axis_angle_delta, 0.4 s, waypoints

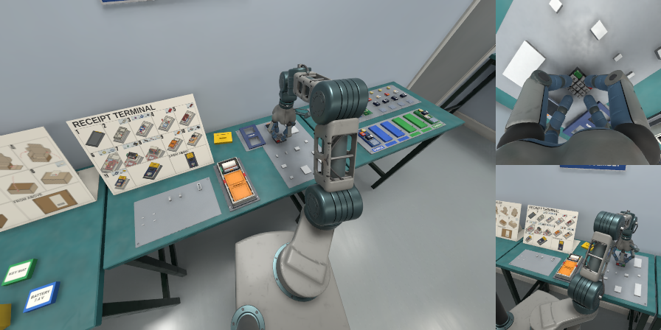R 628 -39 45, 0 0 -100, -35 94 0, 37, tips 0 -28 157, 28 0 158, 0 28 158, -28 0 158. Base. Camera 13 159 636, 59 -4 -81, -6 -100 0

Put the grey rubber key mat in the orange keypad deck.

position: 0.0 0.0 -1.2; rotation: 0.39 -0.92 0.00 0.1; gripper: 3.7; thumb: 0.0 0.0 0.0; index: -0.1 0.0 0.0; middle: 0.0 -0.1 0.0; ring: 0.0 0.0 0.0
base: 0.0 0.0 0.0
